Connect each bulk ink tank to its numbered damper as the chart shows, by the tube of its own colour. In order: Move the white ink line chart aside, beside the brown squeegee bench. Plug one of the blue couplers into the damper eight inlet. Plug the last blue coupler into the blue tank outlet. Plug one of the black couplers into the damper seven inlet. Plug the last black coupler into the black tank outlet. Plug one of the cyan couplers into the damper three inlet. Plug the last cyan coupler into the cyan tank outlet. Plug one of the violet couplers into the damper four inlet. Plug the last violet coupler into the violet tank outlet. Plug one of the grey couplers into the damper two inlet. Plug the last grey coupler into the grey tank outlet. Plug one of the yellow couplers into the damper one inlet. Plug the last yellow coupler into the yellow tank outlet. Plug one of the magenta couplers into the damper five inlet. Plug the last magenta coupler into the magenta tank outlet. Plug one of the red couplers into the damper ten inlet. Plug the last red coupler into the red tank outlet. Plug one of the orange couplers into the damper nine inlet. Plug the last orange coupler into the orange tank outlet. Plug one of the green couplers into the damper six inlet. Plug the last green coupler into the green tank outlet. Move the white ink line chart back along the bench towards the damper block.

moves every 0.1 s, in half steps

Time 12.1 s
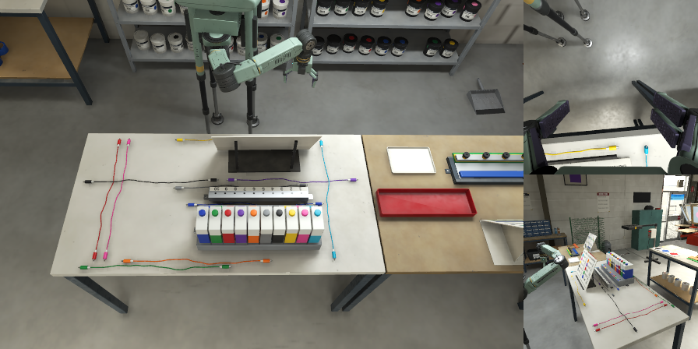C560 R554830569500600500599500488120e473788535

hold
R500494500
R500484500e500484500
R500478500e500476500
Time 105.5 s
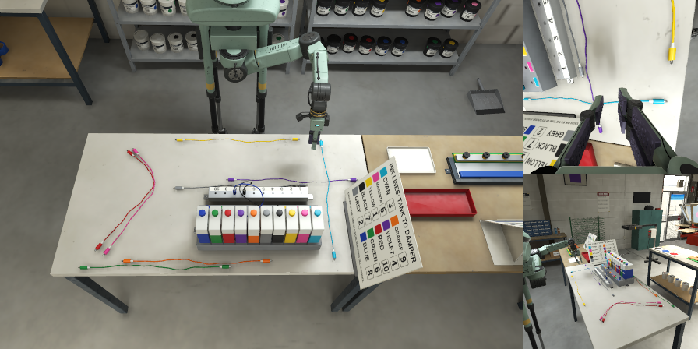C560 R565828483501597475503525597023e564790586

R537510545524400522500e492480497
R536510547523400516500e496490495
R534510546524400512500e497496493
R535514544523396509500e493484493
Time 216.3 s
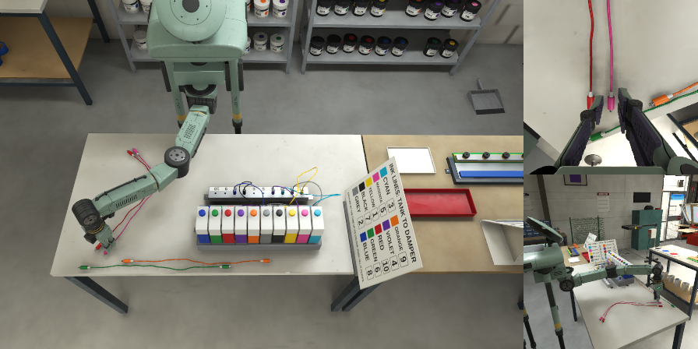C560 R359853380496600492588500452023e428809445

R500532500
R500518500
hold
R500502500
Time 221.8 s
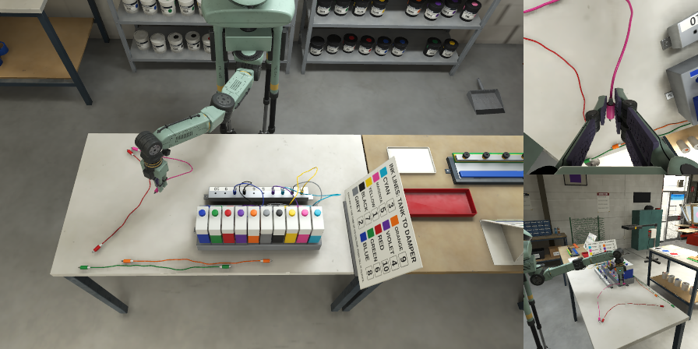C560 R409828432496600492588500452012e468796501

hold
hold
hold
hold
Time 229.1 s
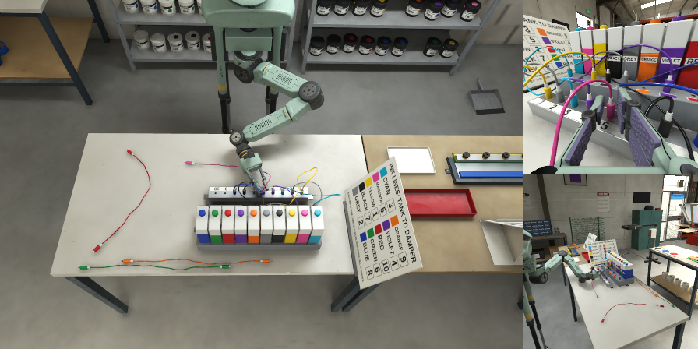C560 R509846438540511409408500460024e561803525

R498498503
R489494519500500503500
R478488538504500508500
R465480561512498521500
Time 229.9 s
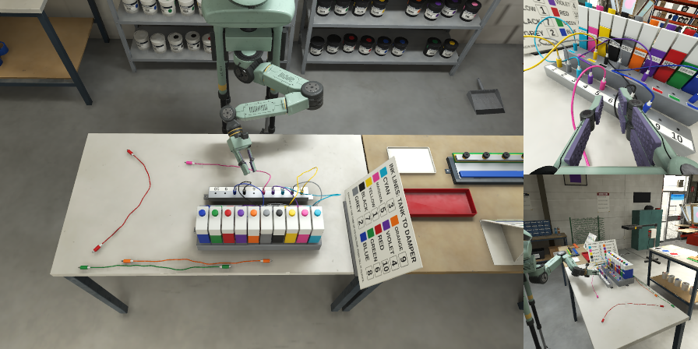C560 R494838458535544417415477452024e561802525

R402474549542480559500e444440465
R394482540543476557500e436446463
R390488535544472553500e430476451
R388492531546468549500e426488448
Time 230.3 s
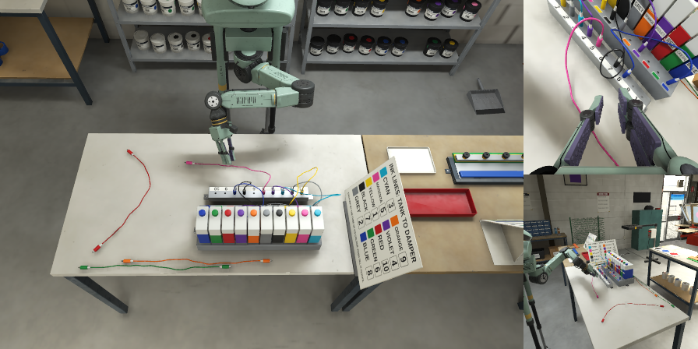C560 R472833467522578442438465430024e548792516

R385496529549466549500e426490453
R385496529551464546500e426506453
R389498530550464540500e427522454
R400510525546466532500
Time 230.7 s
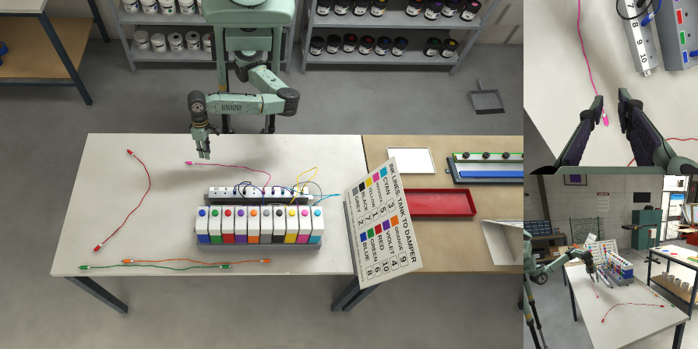C560 R448833474503598479470480407024e532793506

R416520522540472526500
R444524514527480517500
R468524507516488509500
R488514504
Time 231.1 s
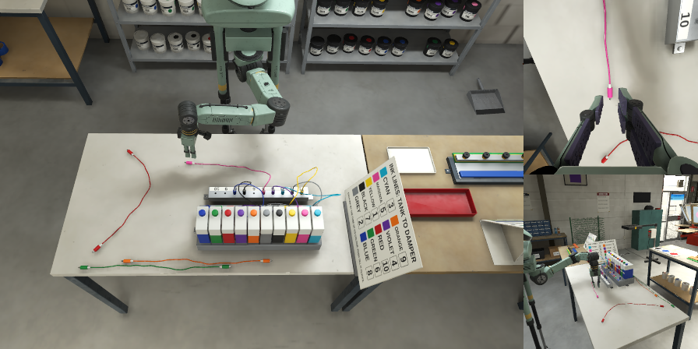C560 R434837477492600500487499401024e523800500

hold
hold
hold
hold
R500500500502500501500
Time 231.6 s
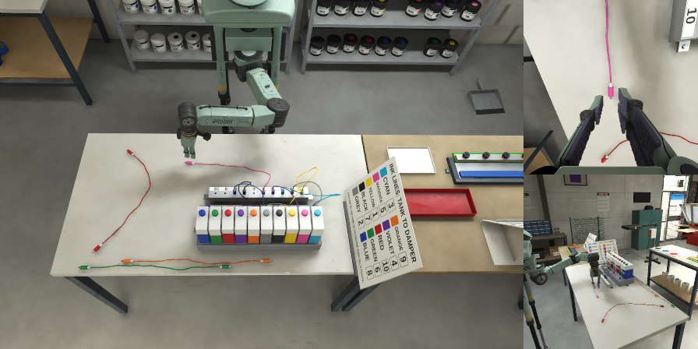C560 R434838477492600501488500401024e523801500

R502502501
R503502500500500500500
hold
hold
R500502500
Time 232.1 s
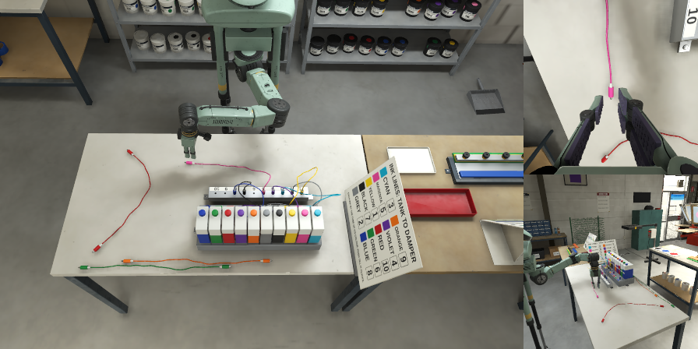C560 R434838477491600501488500401024e523801500

R498520499
R498542499500498500500e504516498
R498564499e507524497
R500572500500498500500e510534497
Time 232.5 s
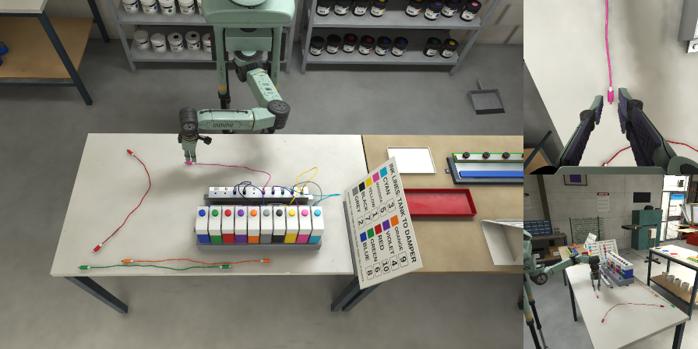C560 R434846477492600501488500401024e524805499

R499564502e507530497
R498548499
R500530500
R500518500
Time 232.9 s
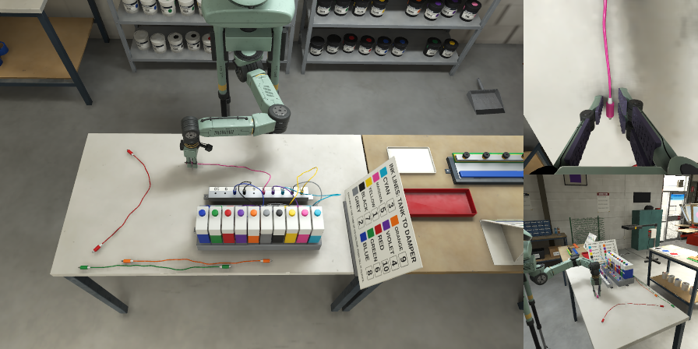C560 R434857477492600501489500401024e525810499

hold
hold
R500502500500500500476
hold
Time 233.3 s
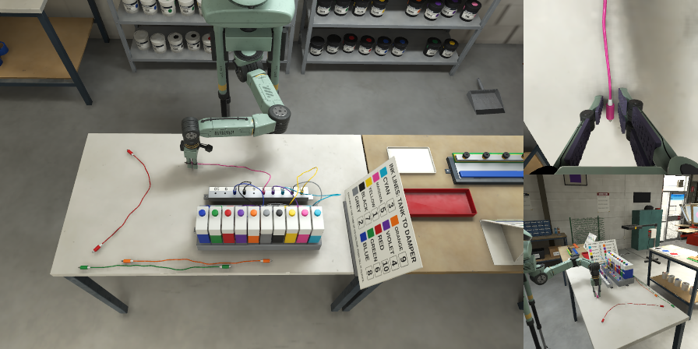C560 R434858477491600501489500401023e526811499

hold
hold
hold
hold
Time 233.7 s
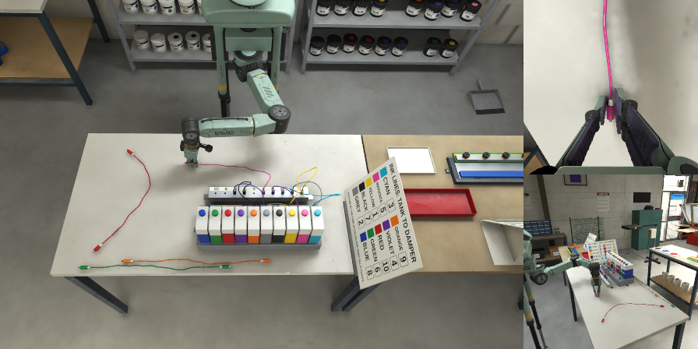C560 R434858477491600501489500401013e526811499

hold
hold
R500496500
R504482498497500500500
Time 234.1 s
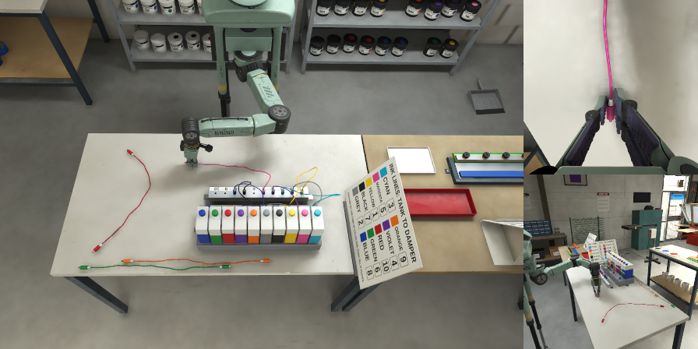C560 R434857477491600501489500401012e526811499

R512464494493500500500
R528438488481498499500
R545418480471498499500e544444528
R569420475461498497500
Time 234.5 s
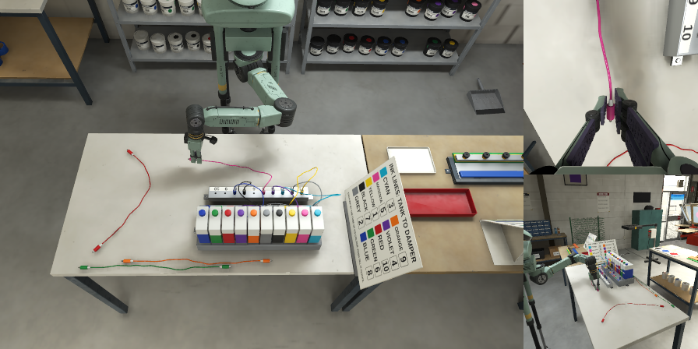C560 R441843474492598484490484402012e531803502

R591432468453498497500
R606450464451500497500
R611464463450504494500e604492578
R618470463449512486500e603496589
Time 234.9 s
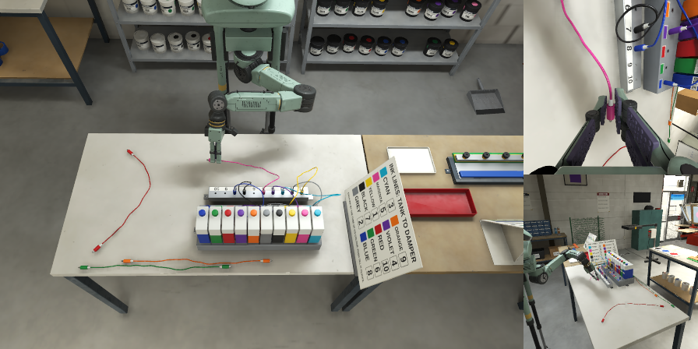C560 R465833466494586449487449415012e551798517

R617470465449520479500e599510596
R616472467449528472500e592518606
R617472465448532463500
R617470465449530457500
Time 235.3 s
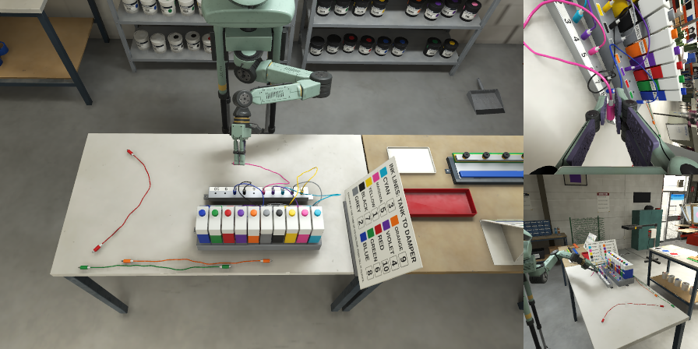C560 R490827458497561421457428446012e572802539

R617470465450528453500
R620468464450524450500e553540627
R617470465451520448500e538538620
R615474461462518446500
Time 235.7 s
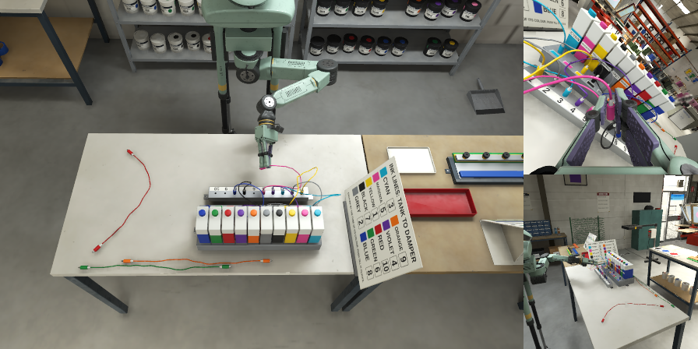C560 R516820451499530405424438481012e583810566

R609480452473514447500
R602492435483514447500
R589504421495512448500
R575516406498510447500
